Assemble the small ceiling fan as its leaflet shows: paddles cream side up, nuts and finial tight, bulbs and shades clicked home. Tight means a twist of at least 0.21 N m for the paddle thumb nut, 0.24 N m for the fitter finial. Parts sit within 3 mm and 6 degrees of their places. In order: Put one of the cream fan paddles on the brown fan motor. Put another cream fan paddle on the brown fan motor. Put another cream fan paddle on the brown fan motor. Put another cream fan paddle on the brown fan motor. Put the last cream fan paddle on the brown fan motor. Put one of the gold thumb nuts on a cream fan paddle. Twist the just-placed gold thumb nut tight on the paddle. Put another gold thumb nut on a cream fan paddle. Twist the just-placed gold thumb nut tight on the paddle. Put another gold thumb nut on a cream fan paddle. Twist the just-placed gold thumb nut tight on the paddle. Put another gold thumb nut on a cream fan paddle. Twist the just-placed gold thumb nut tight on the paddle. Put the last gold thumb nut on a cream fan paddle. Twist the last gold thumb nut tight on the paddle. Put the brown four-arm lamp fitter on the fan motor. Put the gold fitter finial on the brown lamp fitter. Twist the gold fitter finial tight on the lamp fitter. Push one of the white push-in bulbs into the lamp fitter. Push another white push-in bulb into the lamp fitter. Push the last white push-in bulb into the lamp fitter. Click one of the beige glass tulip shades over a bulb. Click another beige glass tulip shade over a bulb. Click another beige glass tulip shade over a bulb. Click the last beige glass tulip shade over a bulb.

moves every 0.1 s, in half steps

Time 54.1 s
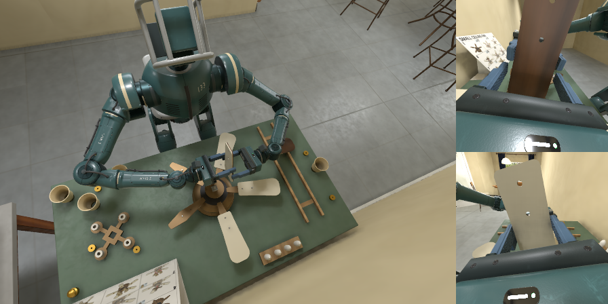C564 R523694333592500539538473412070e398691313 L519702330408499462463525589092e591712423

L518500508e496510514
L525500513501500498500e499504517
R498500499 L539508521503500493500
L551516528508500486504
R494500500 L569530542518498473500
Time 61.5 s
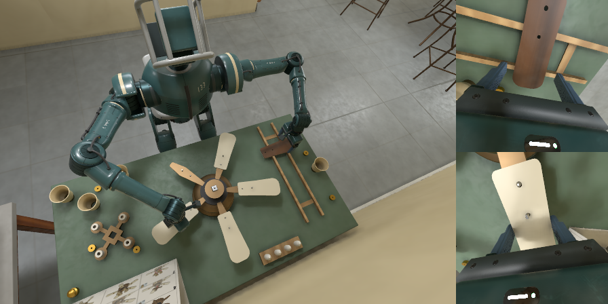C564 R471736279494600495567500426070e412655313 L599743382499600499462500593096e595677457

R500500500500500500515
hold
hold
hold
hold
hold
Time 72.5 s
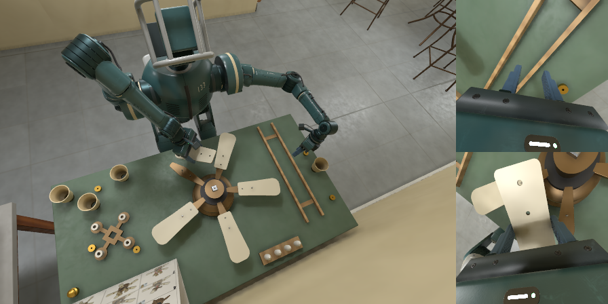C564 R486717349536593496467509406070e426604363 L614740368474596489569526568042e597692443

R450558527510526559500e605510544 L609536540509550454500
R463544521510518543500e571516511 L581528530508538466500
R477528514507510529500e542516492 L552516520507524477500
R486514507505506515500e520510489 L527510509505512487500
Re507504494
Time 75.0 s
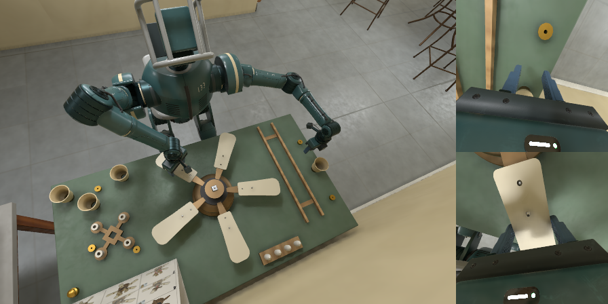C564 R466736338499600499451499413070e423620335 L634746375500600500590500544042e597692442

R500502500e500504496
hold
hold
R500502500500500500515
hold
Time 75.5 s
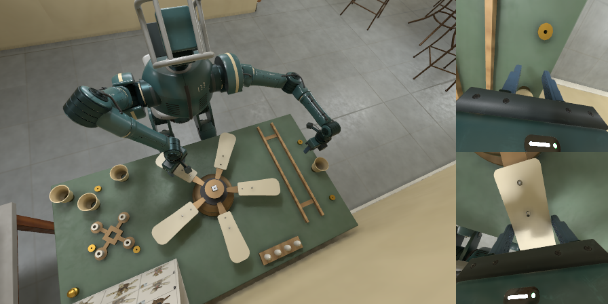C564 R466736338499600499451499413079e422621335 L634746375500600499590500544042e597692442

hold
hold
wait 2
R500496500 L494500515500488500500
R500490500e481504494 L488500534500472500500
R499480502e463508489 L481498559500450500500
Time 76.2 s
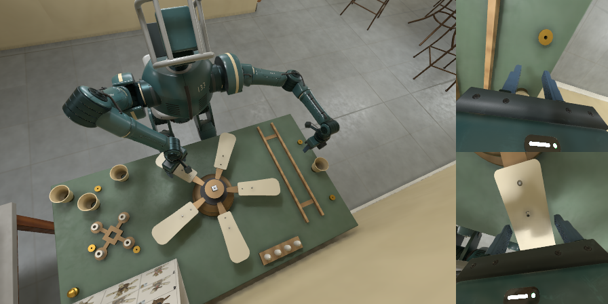C564 R466735338499600499451499413085e421621335 L633746379500600500585500552042e597690445

R497472501e452510486 L475498574500436500500
R486464496500494500500e436512488 L476498566500442500500
R471458492500486500500e413518491 L481500544499460502500
R445452486500474500500e373536492 L491502522499480502500
R421448477500464500500e337564496
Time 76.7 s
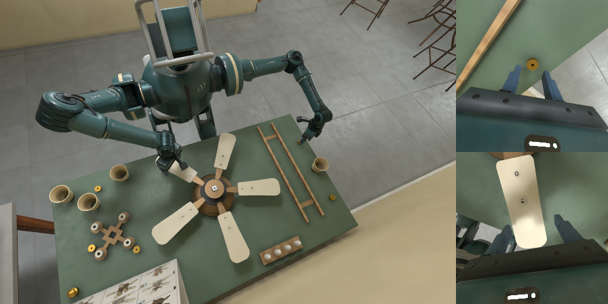C564 R459725337499600499460499409085e400626332 L628747393499600499557501582042e594675459

R399458472502456501500e327582514 L499498502
R390470469502450501460e338584540
R381484469500446500460e349600560 L500500500
R376498469499446502460e360626569
R381512469499448502467e383658572
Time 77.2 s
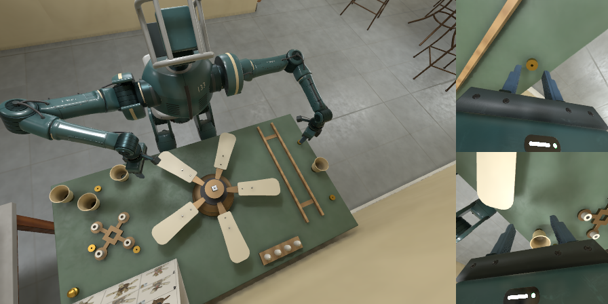C564 R430718329500600499502499400066e357652343 L628746393499600499557501582042e594674459

R391520469501452503500e415670568
R397526472501454503500e448662571
R389536470499450502500e465632589
R381548469499446502500e473592599
R378564470500444504500e479546595
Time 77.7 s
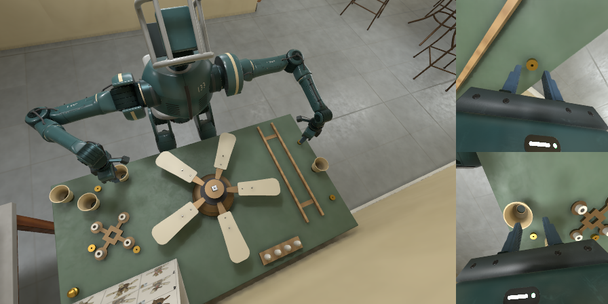C564 R401727322501600500546499411042e343690366 L628746393499600499557501582042e594675459

R389574470498444504500e482508584
R403574472499448502500e486492564
R419566477499456502500
R442548482499468502500
R465530490499480502500
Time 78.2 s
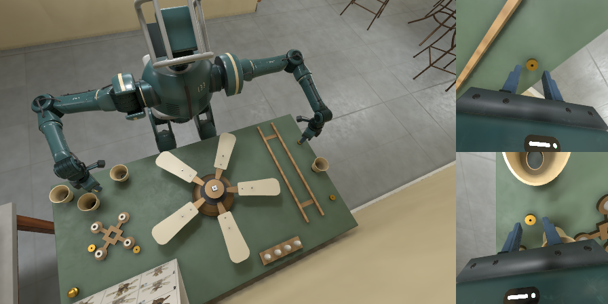C564 R378743317500600501578500437042e340691381 L628746393499600499557501582042e594675459

R483514495
hold
hold
L500502500
L500510500
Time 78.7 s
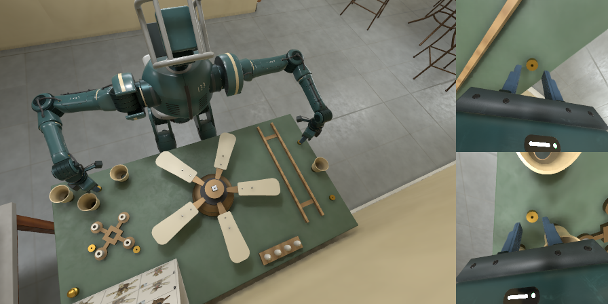C564 R376745316499600500580501440042e340691381 L628747393499600499557501582042e594675459

L500522500
L500538500
L500550500
L500544500
L501532503
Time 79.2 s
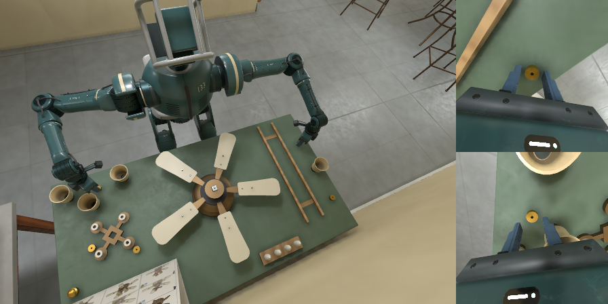C564 R376745316499600500580501440042e340691381 L628757393499600499557501582042e595678457

L500514500
hold
hold
L500500500500500500460
L500500500500500500460
L500500500500500500460
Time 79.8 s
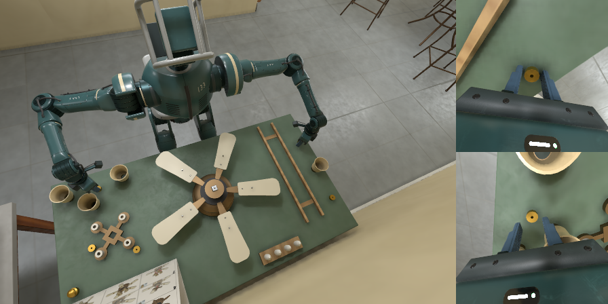C564 R376745316499600500580501440042e340691381 L627758393499600499557501582033e595679457

L500500500500500500467
hold
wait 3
L500496500
L500492500
L500484500
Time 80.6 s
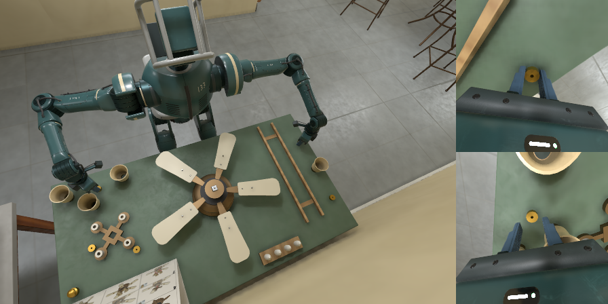C564 R376745316499600500580501440042e340691381 L628757393499600499557501582027e595678457

L498478499
L485474494500498500500
L468470489500494500500
L439468479501490498500
L413466470500486500500
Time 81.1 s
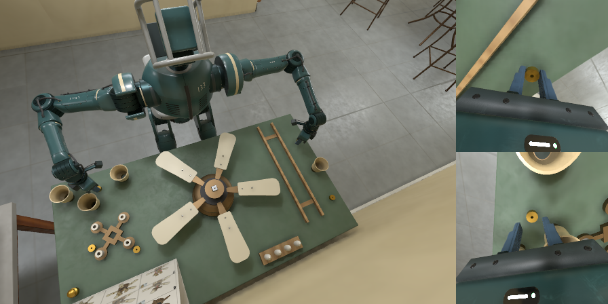C564 R376745316499600500580501440042e340691381 L621750390500600499553501585027e595675459

L390466462500482500500
L375466456500480500500
L372466455500480500500
L370466454499478502500
L369466456499478502500e512570446
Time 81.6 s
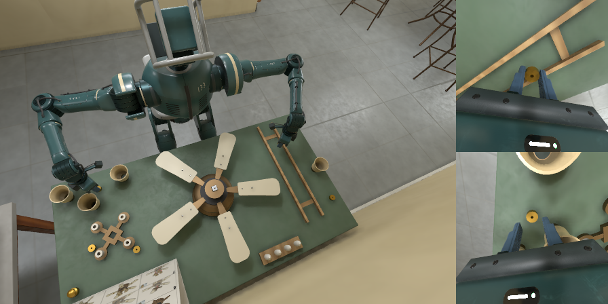C564 R376745316499600500580501440042e340691381 L589741380500600499538501593027e596680455

L372468455499478502500e510580424
L372468455499478502500e505582400
L370466454499478502500e497574377
L368466453500478500500e495542363
L368466453499478502500e487502351
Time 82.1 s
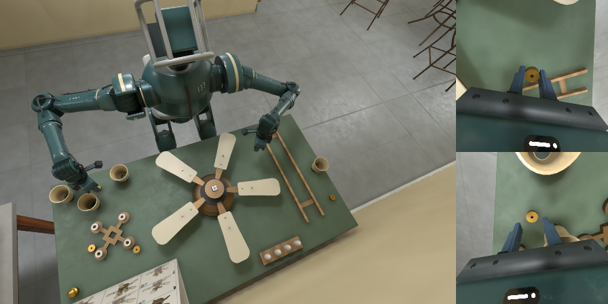C564 R376745316499600500580501440042e340691381 L554732368500600499520501598027e596698428

L368464453499478502500e482474351
L372464455499480502500e472456356
L382466457499480502500e464440370
L398472464500482504500e461430397
R500500500 L427480473500488504500e467442430
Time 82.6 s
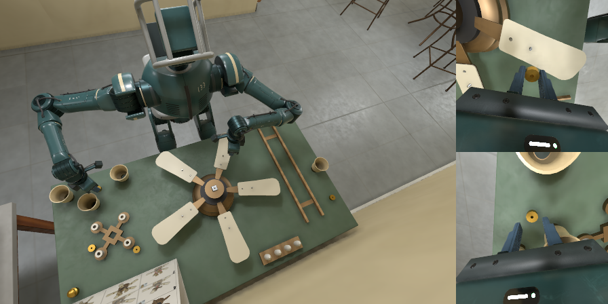C564 R376745316499600500580501440042e340691381 L523723358500600500502500600027e588686392

L451488482499492502500e476456455
L476494490e489476480
Le499488497
hold
hold
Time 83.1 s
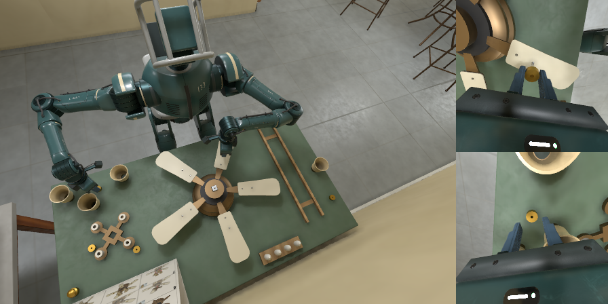C564 R376745316499600500580501440042e340691381 L517721356500600499499501600027e585679386

hold
hold
L500508500
L501516503
L501530503502500501500
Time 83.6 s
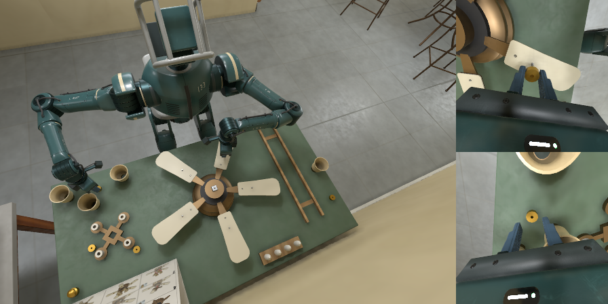C564 R376745316499600500580501440042e340691381 L517724356500600500499500600027e585681387

L502540501
L500542500
L500534500
L500522500
L500512500
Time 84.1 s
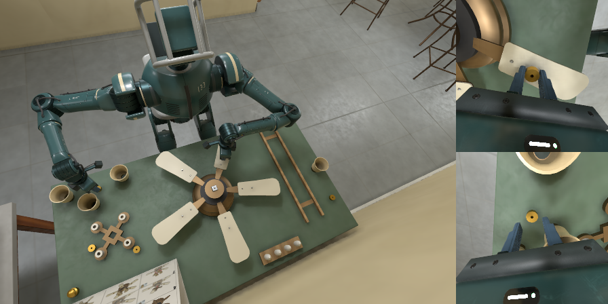C564 R376745316499600500580501440042e340691381 L517732356499600500499500600027e585685388

L500506500
hold
hold
L500502500500548500500
L500502500500596500500
L501502498500620500500
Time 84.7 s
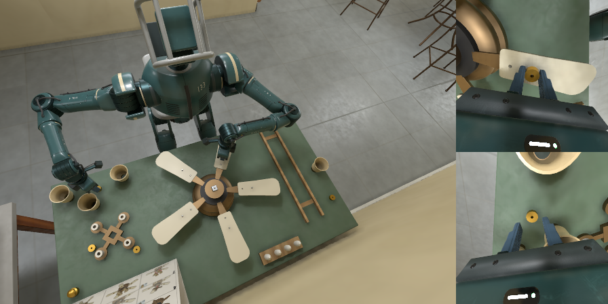C564 R376745316499600500580501440042e340691381 L517733356499600500531500595027e585686388

L501502498500620500500
L501502498500620500500
L500502500500620500500
L500502500500622500500e499488497
L500502500500620500500
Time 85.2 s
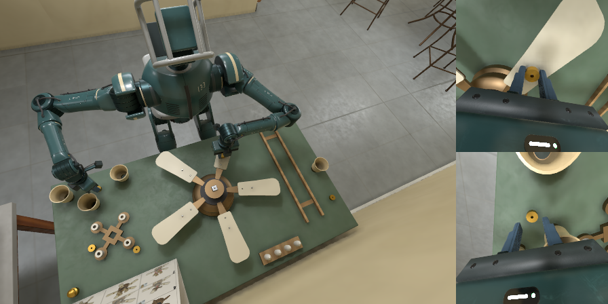C564 R376745316499600500580501440042e340691381 L517733356499600500598501517027e586685388

L501502498500622500500
L501502498500620500500
L501500498500620500500
L501500498500620500500
L500500500500620500500e500494500
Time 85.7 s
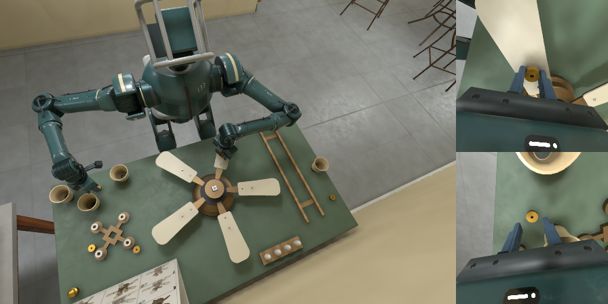C564 R376745316499600500580501440042e340692381 L517733356499600500561501421027e586684388

L501500498500620500500
L501500498500620500500
L501500498500620500500
L501500498500620500500
L501500498500620500500e502494501
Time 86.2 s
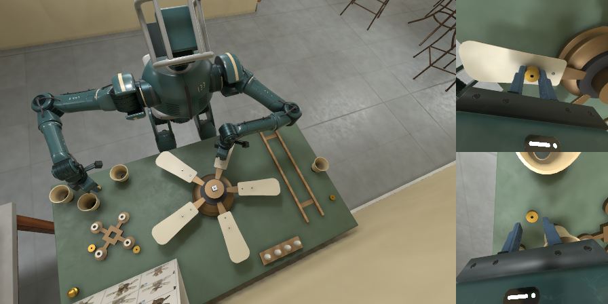C564 R376745316499600500580501440042e340691381 L517733356499600500459500409027e586684388

L501500498500620500500
L499500497500620500500
L499500497500618500500
L499500497500620500500
L501500498500620500500e502494501
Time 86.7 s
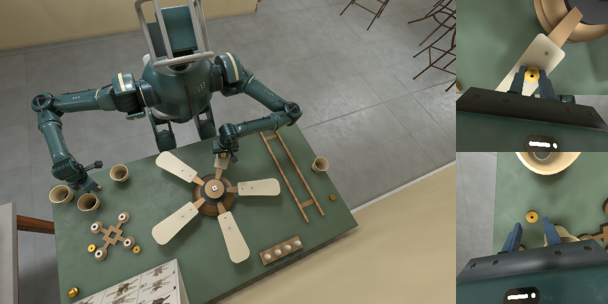C564 R376745316499600500580501440042e340691381 L517733356499600501400499494027e586683388

L501500498500620500500
L499500497498618499500
L499500497500610500500
L499500497500572500500
L499500497500528500500
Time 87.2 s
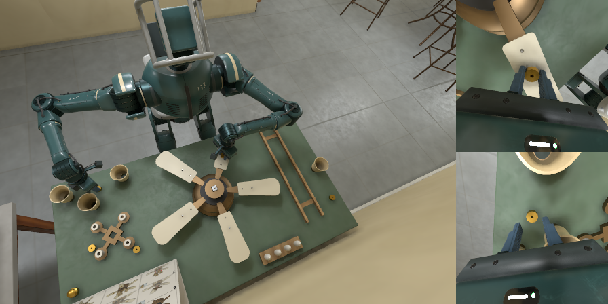C564 R376745316499600500580501440042e340691381 L517733356499600501437499577027e586682388

hold
hold
L500500500500500500500
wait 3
L500500500500500500510
hold
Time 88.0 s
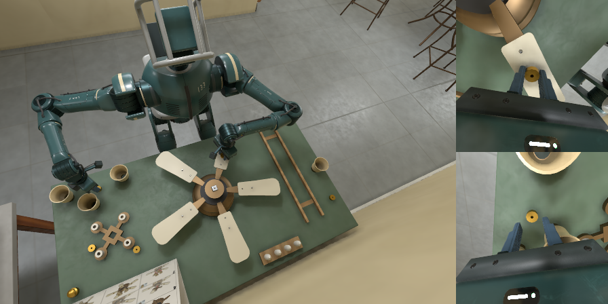C564 R376745316499600500580501440042e340691381 L517733356499600501439499579027e586682388

hold
hold
L500500500500496500500
L500500500500462500500
L498500499500416500500
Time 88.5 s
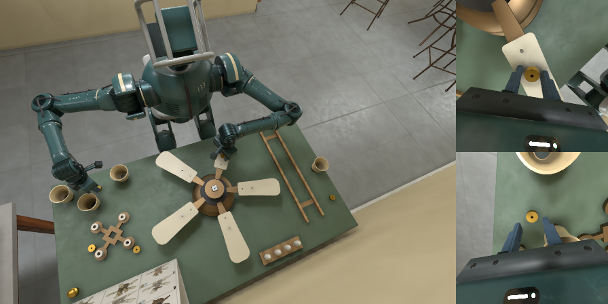C564 R376745316499600500580501440042e340691381 L517733356499600501431499573037e586683388

L498500499500390500500
L501500498500384500500
L501500498498384499500
L500498500498384499500e502496501
L499498502500384500500
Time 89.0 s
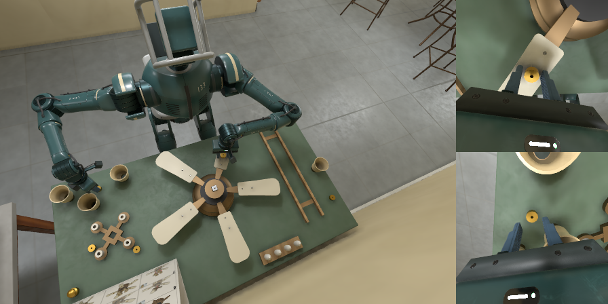C564 R376745316499600500580501440042e340691381 L517733356499600500402499479037e586684388

L500500500500384500500
L500500500500382500500
L500500500500384500500
L500500500500384500500
L500500500500386500500e502498501
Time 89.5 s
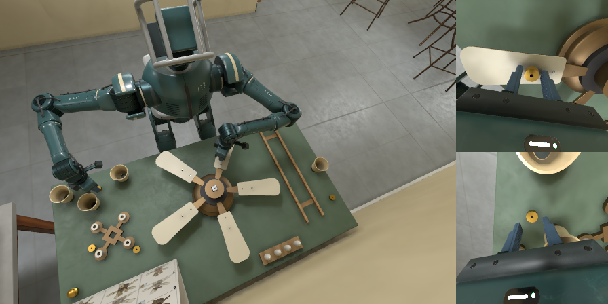C564 R376745316499600500580501440042e340691381 L517733356499600500470500405037e585685388

L500500500500384500500
L500500500500384500500
L500500500500384500500
L500498500500382500500
L500498500500384500500e502498501
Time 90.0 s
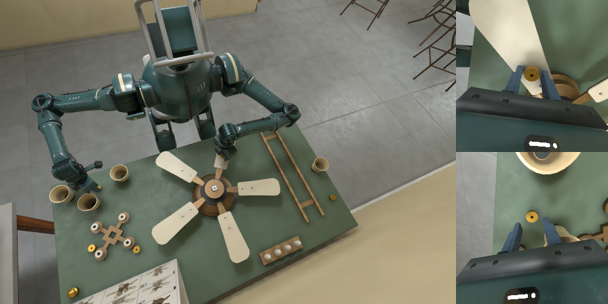C564 R376745316499600500580501440042e340691381 L517732356499600500569501427037e585685388

L500500500500384500500
L500500500500384500500
L500500500500384500500
L500500500500384500500
L500500500500384500500
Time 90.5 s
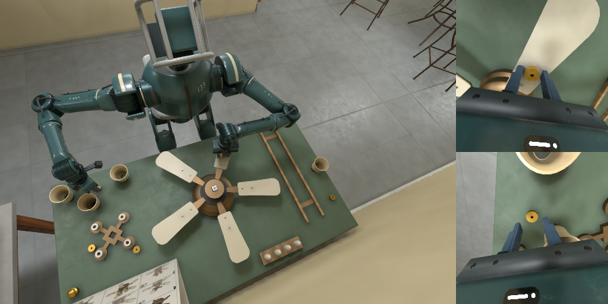C564 R376745316499600500580501440042e340691381 L517732356499600501597500523037e585686388

L500500500500384500500e500498500
L500500500500388500500
L500500500498422499500
L500500500500466500500
hold
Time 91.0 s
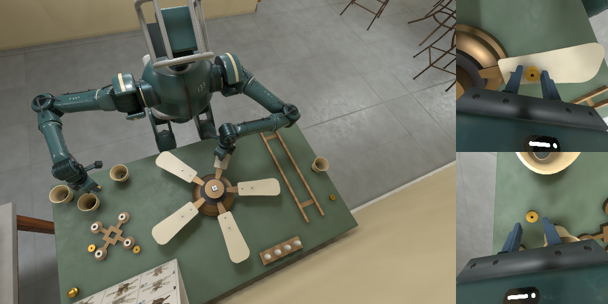C564 R376745316499600500580501440042e340691381 L517732356499600500553500585037e585686388

hold
L500500500500502500463
hold
hold
hold
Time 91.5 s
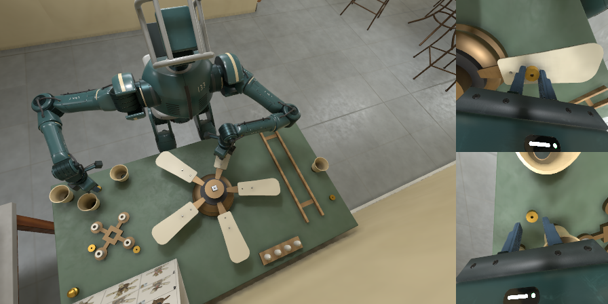C564 R376745316499600500580501440042e340691381 L517732356499600501553500585025e585686388

L498500499497502501500
L498500499497538501500
L498500499500582500500
L498500499500610500500
L500500500500616500500
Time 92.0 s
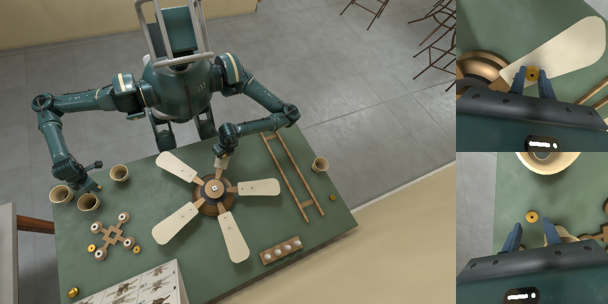C564 R376745316499600500580501440042e340691381 L517732356499600500586501550025e585686388

L500500500500618500500
L500500500500616500500e502490501
L500500500500616500500
L500500500500616500500
L500500500500616500500
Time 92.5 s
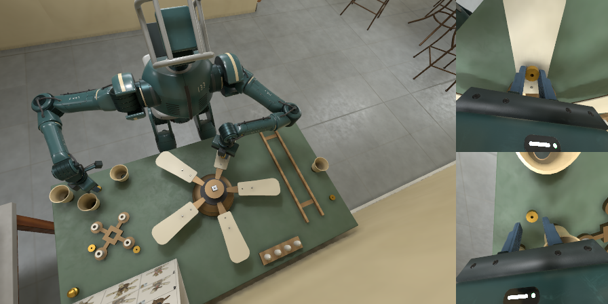C564 R376745316499600500580501440042e340691381 L517732356499600500586501449025e586685388

L500500500500616500500
L500500500500618500500
L500500500500616500500
L500500500500616500500e502492501
L501500498500616500500
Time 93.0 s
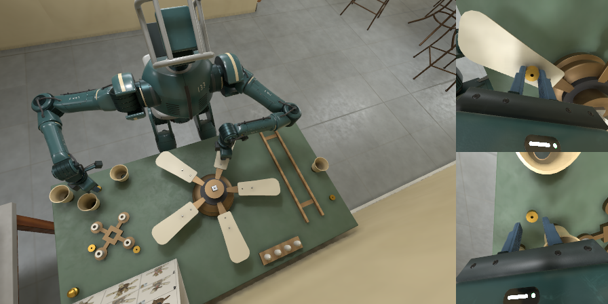C564 R376745316499600500580501440042e340691381 L517732356499600500498500400025e586684388

L501500498500616500500
L501500498500616500500
L501500498500616500500
L501500498498616499500
L501500498498616499500e502492501
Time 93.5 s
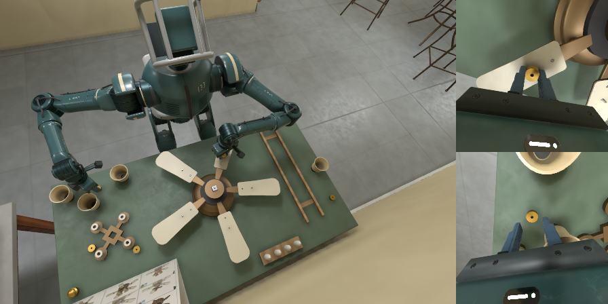C564 R376745316499600500580501440042e340691381 L517732356499600501412499452025e586684388

L501500498500616500500
L499500497498616499500
L499500497498618499500
L499500497500616500500
L499500497500612500500
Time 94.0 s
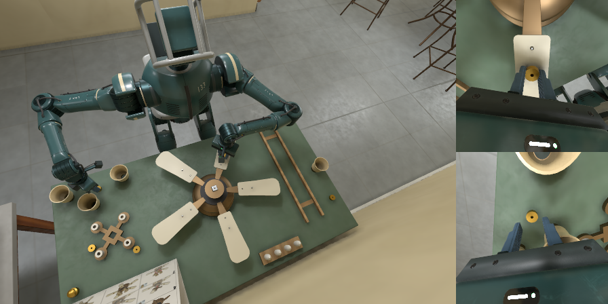C564 R376745316499600500580501440042e340691381 L517732356499600501415499553025e586683388

L499500497500578500500
L499500497500534500500
hold
hold
L500500500500500500500
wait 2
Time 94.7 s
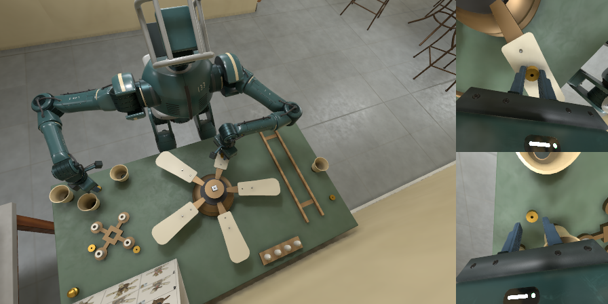C564 R376745316499600500580501440042e340691381 L517732356499600501439499579025e586683388

hold
L500500500500500500512
hold
hold
hold
hold
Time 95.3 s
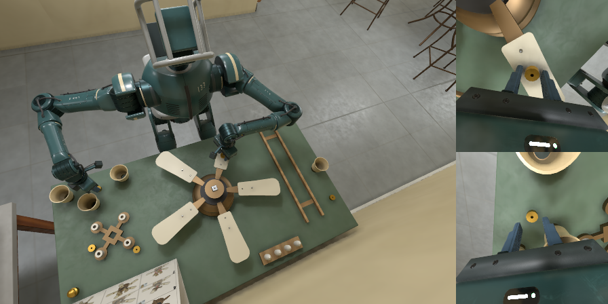C564 R376745316499600500580501440042e340691381 L517732356499600501439499579037e586683388

L498500499500470500500
L499500497500424500500
L499500497500392500500
L500500500500382500500
L500500500500380500500
